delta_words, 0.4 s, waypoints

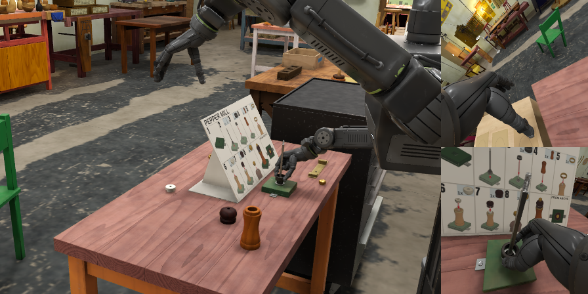R 227 639 1500, -41 86 -28, -57 0 82, 20, tips 13 15 104, 13 56 106, 5 38 52, -9 36 47, -18 35 43. L -81 236 1097, 0 100 0, 98 0 -18, 81, tips 13 10 103, 18 -89 104, 3 -90 105, -11 -90 102, -24 -88 86. Base. Camera 690, 1 34 94, 100 -4 0

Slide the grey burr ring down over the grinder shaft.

R down 12 tipaway 0 close 2t500499500i500501500m500500500r500500500l501499501 L right 0 tipaway 0
